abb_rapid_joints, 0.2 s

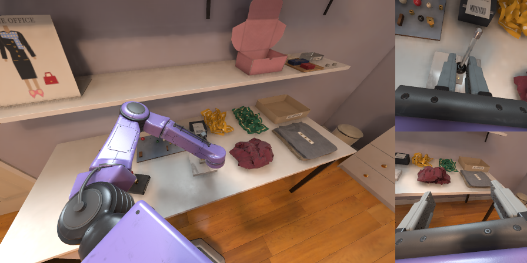R joints 3 10 -103 127 46 140 -119, 316 -460 1159, 84 53 -12, 53 -76 38, 94. L joints 97 45 58 117 4 115 92, 510 272 963, 49 56 -66, 75 -66 0, 20. Torso joints 826. Head 34 45. Camera 117 45 1544, 59 40 -71, 56 -83 0
T_ROB_R: MoveAbsJ [2.6,10.0,-102.7,126.5,45.8,139.8,-119.2], vmax, fine, tool0;
T_ROB_R: g_MoveTo 94.0;
T_ROB_L: MoveAbsJ [96.8,44.9,58.2,117.5,4.0,114.6,91.9], vmax, fine, tool0;
T_ROB_L: g_MoveTo 19.5;
Set_torso [825.6];
Set_head [34.0,45.0];

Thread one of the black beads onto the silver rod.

T_ROB_L: MoveAbsJ [90.1,42.4,57.2,112.9,1.1,110.7,97.1], vmax, fine, tool0;
T_ROB_L: g_MoveTo 0.3;
